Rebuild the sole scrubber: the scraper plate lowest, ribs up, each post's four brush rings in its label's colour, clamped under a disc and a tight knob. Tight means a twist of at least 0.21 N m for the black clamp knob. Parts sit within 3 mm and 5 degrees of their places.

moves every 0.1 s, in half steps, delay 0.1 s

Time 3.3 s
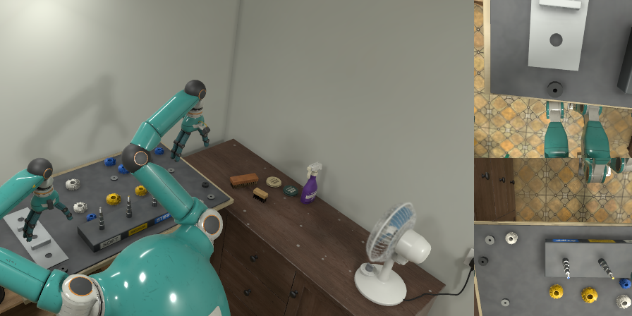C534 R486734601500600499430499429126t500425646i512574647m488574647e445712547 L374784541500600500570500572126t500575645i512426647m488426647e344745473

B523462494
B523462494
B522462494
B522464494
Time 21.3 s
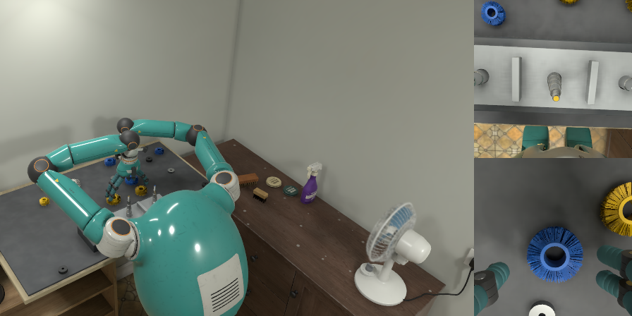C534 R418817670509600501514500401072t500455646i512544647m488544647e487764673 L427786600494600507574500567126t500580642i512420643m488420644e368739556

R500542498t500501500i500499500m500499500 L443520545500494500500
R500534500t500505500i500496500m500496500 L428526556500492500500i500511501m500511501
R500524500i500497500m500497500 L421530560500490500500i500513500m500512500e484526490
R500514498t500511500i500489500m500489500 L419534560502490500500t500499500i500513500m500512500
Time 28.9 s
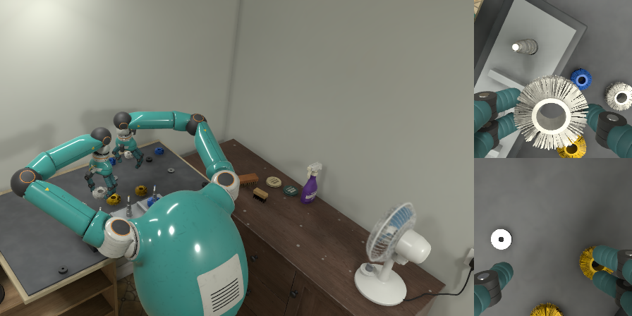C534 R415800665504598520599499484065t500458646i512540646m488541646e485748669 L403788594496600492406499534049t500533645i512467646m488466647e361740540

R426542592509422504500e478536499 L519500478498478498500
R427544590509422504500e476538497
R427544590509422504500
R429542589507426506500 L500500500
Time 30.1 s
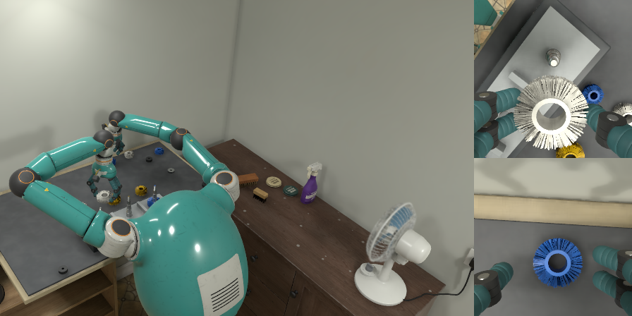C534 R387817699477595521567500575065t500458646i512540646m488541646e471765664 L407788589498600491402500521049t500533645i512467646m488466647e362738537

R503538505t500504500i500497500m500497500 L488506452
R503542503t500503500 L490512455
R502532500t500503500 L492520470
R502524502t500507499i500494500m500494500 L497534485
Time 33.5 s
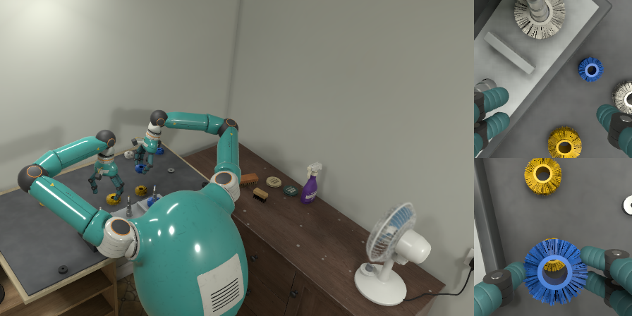C534 R434796651474595483442499582043t500470645i512530646m488531646e519756679 L405798606499600491402501521072t500545646i512456646m488456647e363742548

R570466424498438500500 L502566603
R568468427498440498500e517484496 L502566599
R557474439498452498500 L501556578
R541480454498464500500 L500544553
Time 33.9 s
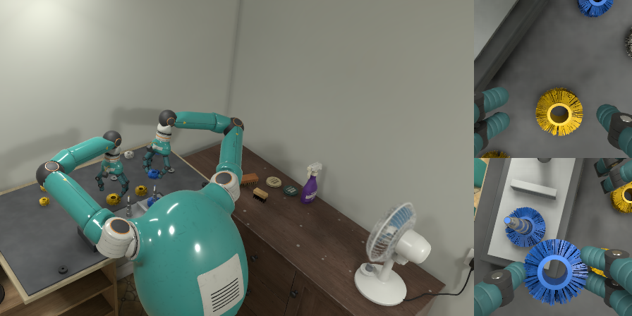C534 R450789635485595474413499549043t500470645i512530646m488531646e524753678 L405812628499600490402501521072t500545646i512456646m488456647e370751566

R522490474498478500500 L500528527
hold
hold
L500500500
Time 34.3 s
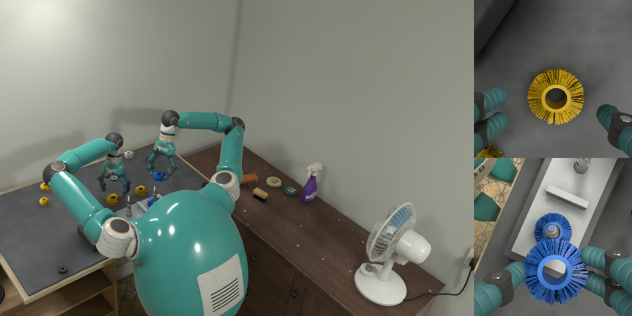C534 R454787630488595471407500537043t500470645i512530646m488531646e525752678 L405817633498600491402500521072t500545646i512456646m488456647e373755572

R499500496 L500504500i500501500
R491502475 L498520502t500496500i500504500m500503500
R485506458 L496536501
R484512460 L494540499i500502500
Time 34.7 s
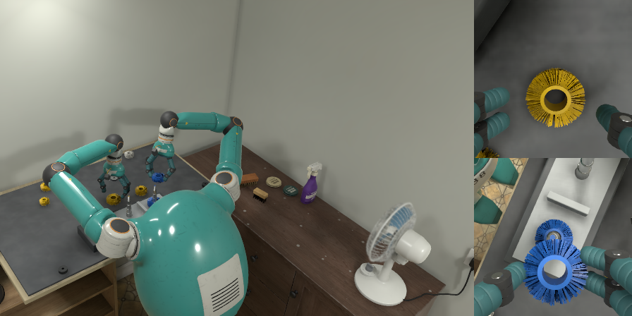C534 R452788625488595471407500537043t500470645i512530646m488531646e521752678 L405821633498600491402500520067t500543646i512459646m488458647e372757572

R490520471 L496536499t500493499i500506500m500506499
R495534485 L500524500t500493500i500507500m500507500
R501548496 L500514500t500499500i500501500m500501500
R500554500e509520506 Lt500494500i500505500m500505500
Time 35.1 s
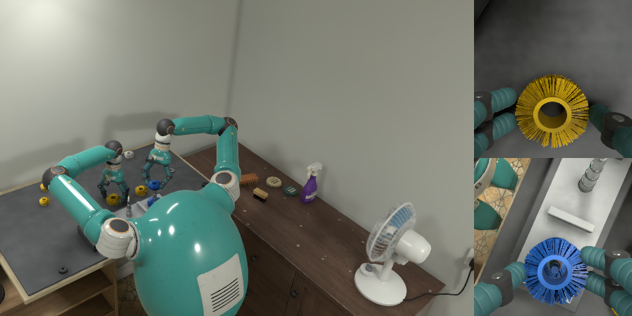C534 R451794621489595471407500537043t500470645i512530646m488531646e518754678 L404827633498600491402500521056t500537645i512464646m488463646e372760572

R500556500 Lt500489498i500508499m500508499
R500556500 Lt500485498i500511499m500511499
R500552500 Lt500488498i500510499m500510499
R502538500 Lt500487497i500511498m500512498
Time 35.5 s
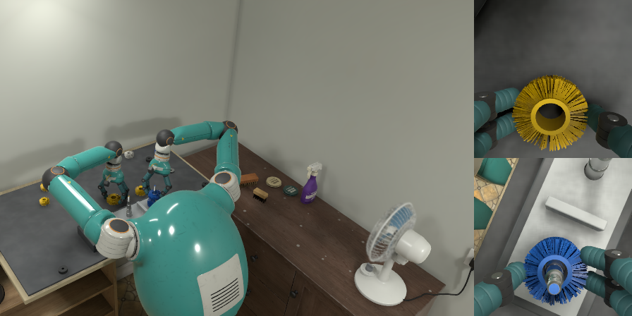C534 R451807621489595471407500537043t500470645i512530646m488531646e519761680 L404827633498600491402500521050t500533645i512466646m488465646e372760572

R500522500 Li500512498
Li500511498
hold
hold
Rt500506499i500495499m500495499
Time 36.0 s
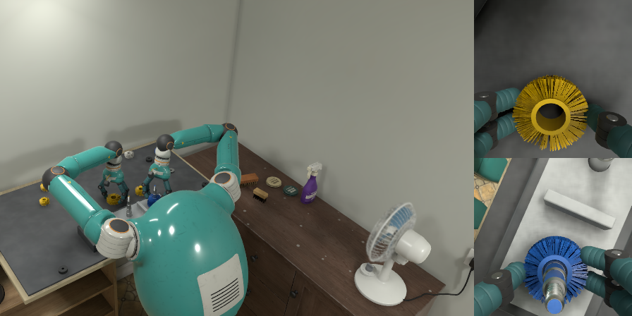C534 R451810621488595471407500537043t500470645i512530646m488531646e519762680 L404827633498600491402500521049t500533645i512467646m488466646e372760572

Rt500501500i500500501m500500501
R500500500t500499500i500502500m500502500
R500494500i500501500m500501500
R500474500t500499500i500501500m500501500
R500448500t500497500i500502500m500502500
R498420502t500489500i500509500m500509500e498456491 L500500500
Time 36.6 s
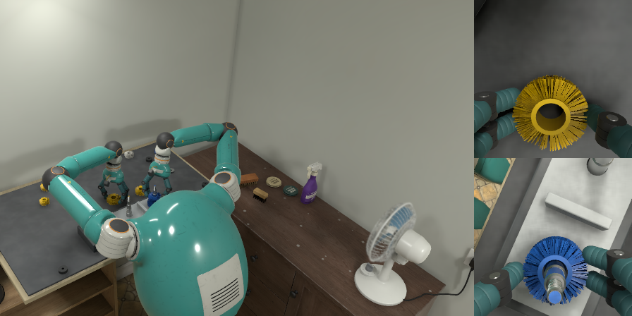C534 R451806621488595471407500537047t500468645i512532647m488533646e519761680 L404827633498600491402500521049t500533645i512467646m488466646e372760572

R496408507m500508500
R484424527502500498500t500493500m500506500
R471456547505500497500m500502500
R460490559507500495500
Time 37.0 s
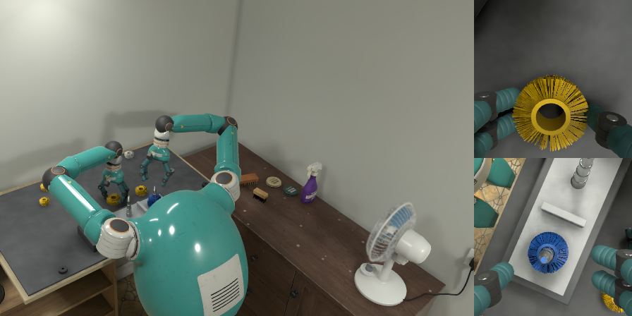C534 R449789625489595472407500537064t500459645i512540647m488540646e518753678 L404827633498600491402500521049t500533645i512467646m488466646e372760572

R456524566509500496500 L500496500
R458558567509500496500e479522503 L502476498
R461580563509500498500 L505452495
R462590561509500498500 L516438485
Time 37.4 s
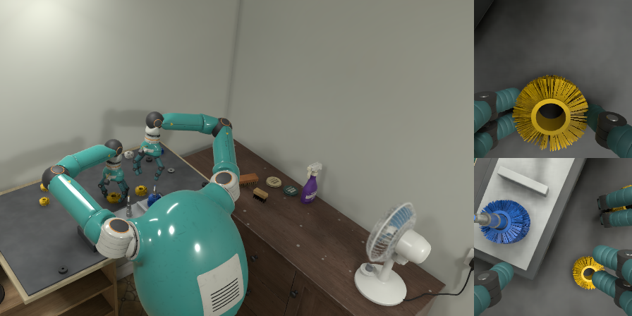C534 R438799641492597478407501537065t500458645i512540647m488540646e511758679 L405822632498600491402500521049t500533645i512467646m488466646e372758572

R463590557509500498500 L529432472
R470576544506500499500 L539428462
R481556529506500501500 L547426455
R493530515504500501500 L552426452
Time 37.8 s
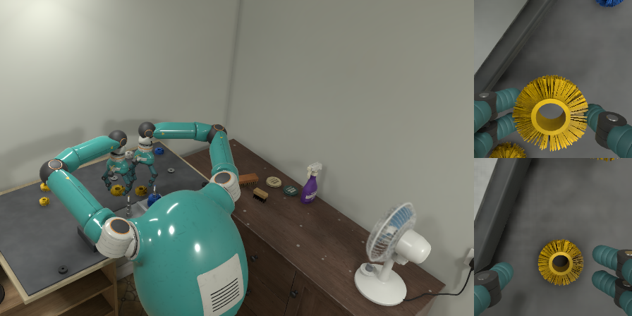C534 R432816652494598483407501537065t500458645i512540647m488540646e507766679 L413806625498600492402500521049t500533645i512467646m488466646e372748568

L554428451
L552432450
L547440453
L542460460
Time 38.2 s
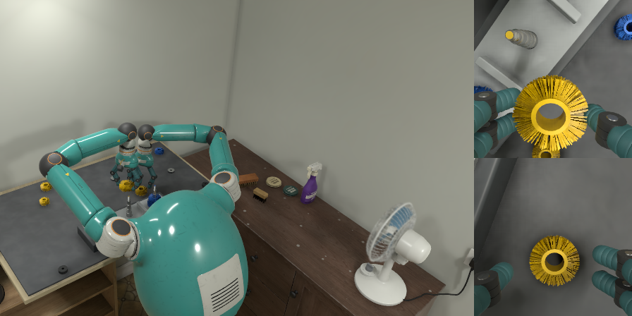C534 R432817652494598483407500537065t500458645i512540647m488540646e507766679 L424791614498600492402500521049t500533645i512467646m488466646e374739565

L534478467
L518490482
L505498495
hold
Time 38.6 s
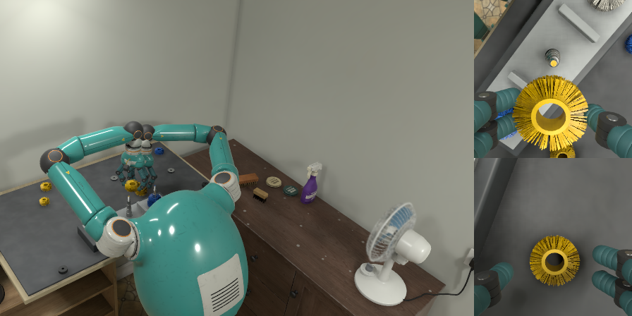C534 R432817652494598483407500537065t500458645i512540647m488540646e507766679 L429788609498600492402500520049t500533645i512467646m488466646e375736565

hold
R500518502t500501500i500499500m500499500 L495502476
R499536504t500505500i500497500m500497500 L490506453
R500542502t500504500 L487512456
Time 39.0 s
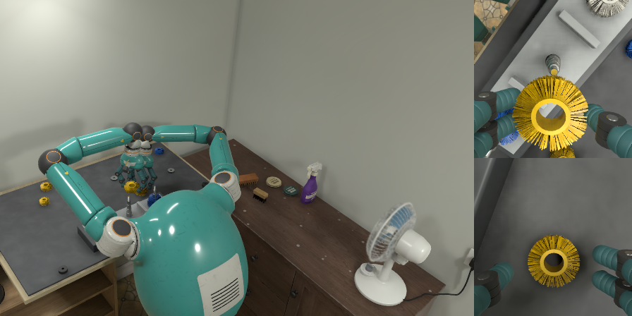C534 R432821653494598483407500537063t500460645i512540647m488540646e507768679 L428789605498600492402500521049t500533645i512467646m488466646e373736561

R500534500 L490518471
R502524502t500507499i500494499m500494499 L497534485e488508489
R502514502t500507500i500493500m500493500e502498500 L501546496
R500506500t500502500i500498500m500499500 L500552500
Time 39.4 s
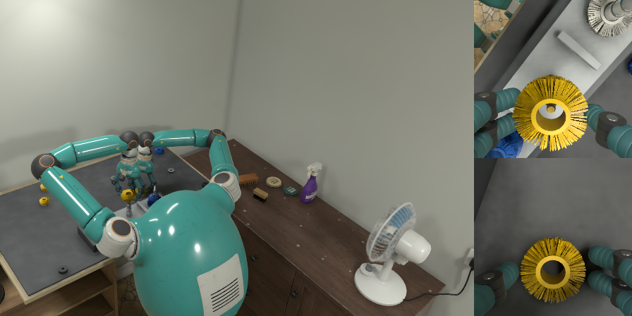C534 R432826653494598483407500537054t500465645i512536646m488536646e508771680 L427794600498600492402500521049t500533645i512467646m488466646e370738558

Rt500506500i500495500m500495500 L500552500
Rt500511498i500491499m500491499 L500554500
Rt500514497i500489498m500489498 L500552502
Rt500513497i500489498m500489498 L500552502
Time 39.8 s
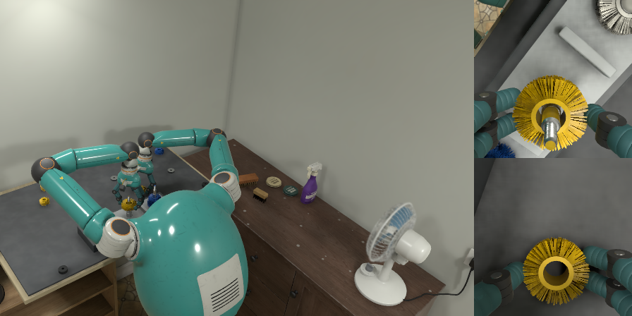C534 R432826653494598484407500537044t500470645i512531646m488531646e508770680 L427806600498600491402500521049t500533645i512467646m488466646e369743561

Ri500488498 L498550500
L500536500
Ri500489498 L500522500
hold
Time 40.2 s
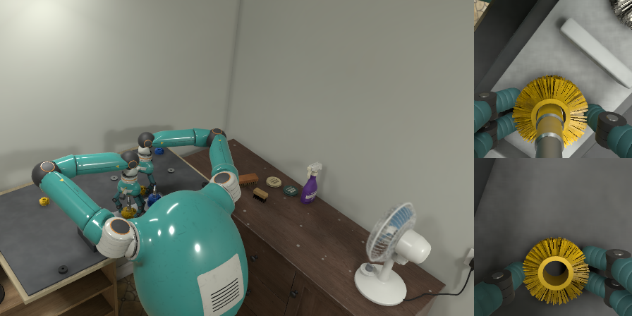C534 R432826653494598484407500537043t500471645i512531647m488530646e508770680 L427816600498600491402500521049t500533645i512467646m488466646e368749563

L500502500
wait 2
Lt500493499i500505499m500506499
L500500500t500501500i500501500m500501500
Lt500502500i500498500m500498500
R500498500 L500494500t500501500i500499500m500499500
R500482500 L500470500t500501500i500498500m500498500
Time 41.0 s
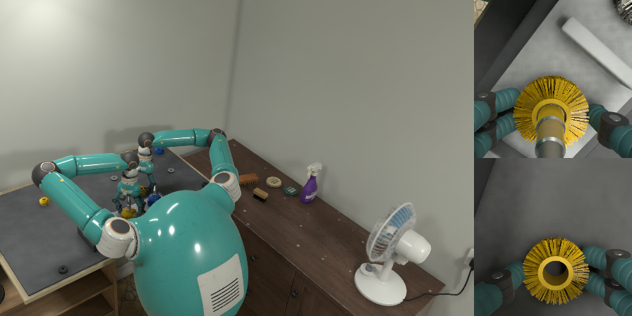C534 R432826653494598484407500537043t500470645i512531646m488530646e508770680 L427815600498600491402500521053t500535645i512465646m488464646e368749562

R501464496 L500442502t500502500i500497500m500497500
R501452486 L500412500t500507500i500494500m500494500
R500448473 L496394499t500506500i500495500m500496500
R501444461 L483404504t500504500i500497500
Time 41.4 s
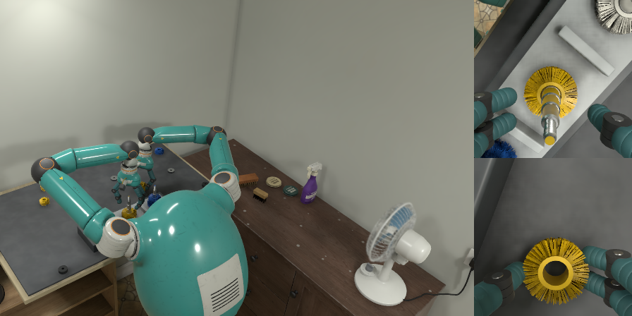C534 R432817650493598484407500537043t500470645i512531646m488530646e507766679 L426797601498600492402500521062t500540645i512461646m488460646e370740559

R500442453 L465432511
R500442445 L434464520
R499442438 L408494527
R498444434 L397530528
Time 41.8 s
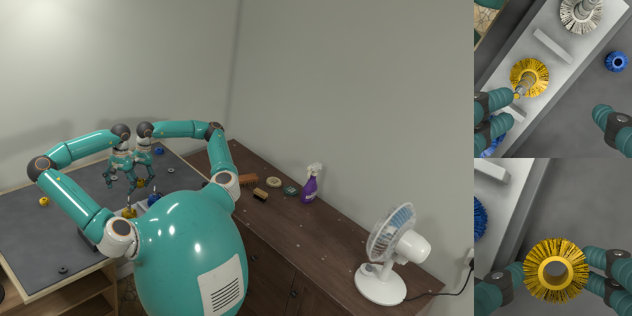C534 R432804638493598484407500537043t500470645i512531646m488530646e502759677 L413788605499600491402500521064t500541645i512460646m488460646e367739553

R499446432e469462485 L401556529
R501452431e467462482 L406570528
R502458429e466466480 L408572528e477540483
R501464431 L408574528e482540488
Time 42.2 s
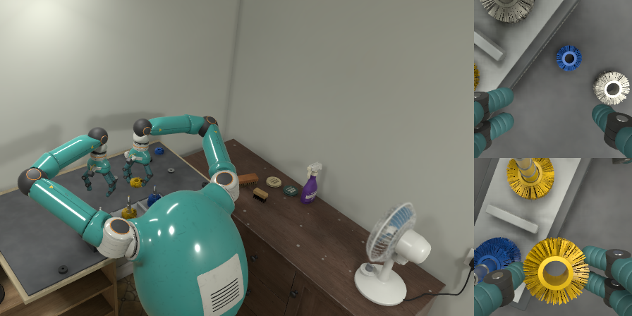C534 R432793622494598484407500537043t500470645i512531646m488530646e495751674 L392802611499600491402501521064t500541645i512460646m488460646e361749549

R500470434 L410572527e486538491
R500478445 L428564521
R499482459 L452546514
R501492478 L478526507
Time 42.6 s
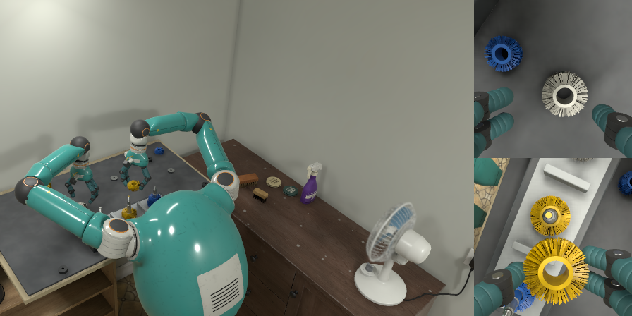C534 R432788611494598484407500537043t500470645i512531646m488530646e490747670 L377815615499600491402501520064t500541645i512460646m488460646e359755548

L493508503
hold
hold
R490502479 L500518502t500499500i500501500m500501500
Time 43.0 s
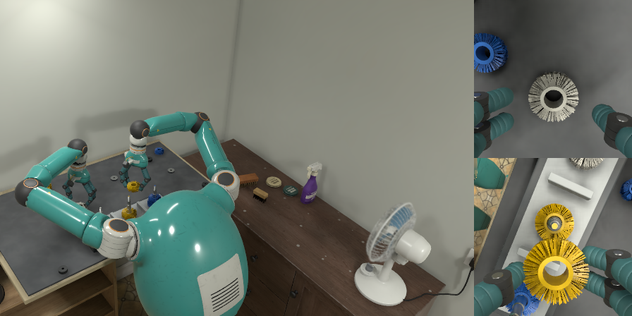C534 R432787609494598483407500537043t500470645i512531646m488530646e488746669 L375817615499600491402500521064t500541645i512460646m488460646e358757548

R483506459 L500538502t500496500i500503500m500503500
R482512461 L498544500t500497500
R487518475 L500534500t500497500
R495534487 L502524500t500493499i500506500m500506500
